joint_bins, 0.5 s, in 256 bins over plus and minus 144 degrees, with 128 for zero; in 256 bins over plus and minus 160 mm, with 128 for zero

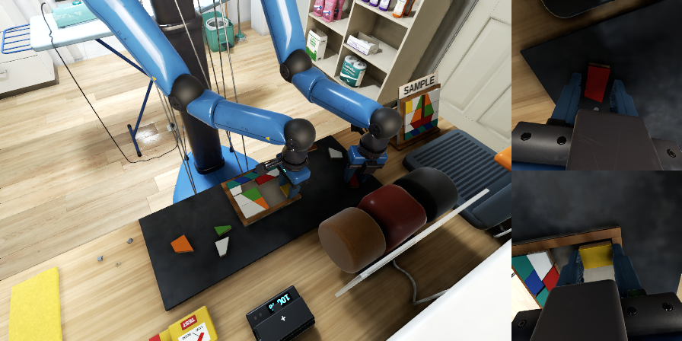R joints -33 30 67 0 -97 -58, 527 71 824, -1 0 -100, 100 1 -1, 39. L joints 7 26 71 0 -98 -36, 589 280 816, -1 0 -100, -47 -88 0, 39. Torso joints 678. Base. Camera 836 -210 1449, -53 29 -80, 48 88 0

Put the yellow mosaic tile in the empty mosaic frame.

128 128 127 128 129 128 90 128 128 127 128 129 128 107 128 128 128 128
